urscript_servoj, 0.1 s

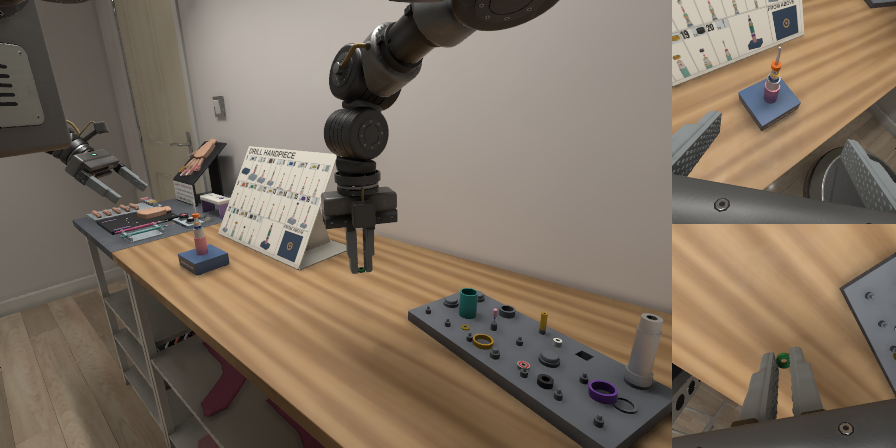R joints 81 75 -108 122 -69 -16 115, 337 -458 136, 0 -1 -100, 34 -94 1, 12. L joints 92 41 -123 102 -13 11 72, 542 129 210, 13 -72 -68, -98 -18 0, 110. Torso joints 854. Camera -221 -543 390, 93 21 -31, 20 -98 -5
servoj([1.4147, 1.3097, -1.8822, 2.1373, -1.1973, -0.2841, 2.0047]) # right
rq_move(226) # right
servoj([1.5999, 0.7171, -2.1511, 1.7849, -0.2346, 0.1920, 1.2562]) # left
rq_move(0) # left
set_torso([0.854])

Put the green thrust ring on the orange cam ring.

servoj([1.4528, 1.1449, -1.8815, 2.1555, -1.2409, -0.2678, 2.2048]) # right
rq_move(234) # right
servoj([1.5985, 0.7172, -2.1514, 1.7843, -0.2335, 0.1921, 1.2550]) # left
